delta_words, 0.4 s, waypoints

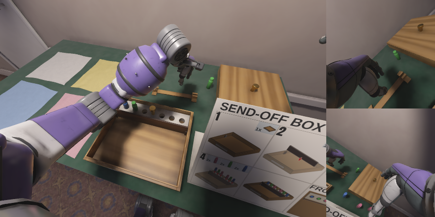R 306 121 195, 0 100 0, 31 0 95, 96, tips 15 -12 123, 21 106 124, 4 106 125, -13 107 122. L 89 365 407, -2 100 2, -50 1 -87, 33, tips 15 -23 124, 24 -70 125, 6 -70 125, -10 -40 66. Base. Head 18 55. Camera 1264, 0 82 57, 100 0 0

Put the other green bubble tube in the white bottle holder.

R right 0 tipaway 0 L right 145 down 16 away 64 tipnear 1 cw 8 tipright 1t500500500i500501500m500500500r500500499 B500500500
